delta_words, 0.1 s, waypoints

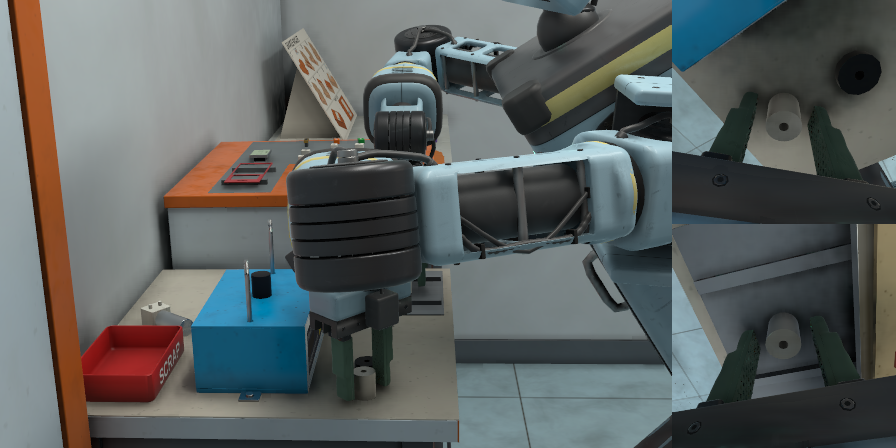R 80 465 1339, 0 100 0, -100 0 9, 44. L 15 472 1007, 0 100 0, 76 0 65, 44. Base. Camera 1290, -1 27 96, 100 4 0

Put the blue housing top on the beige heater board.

R up 15 tipaway 0 L up 15 tipaway 0 B499500500
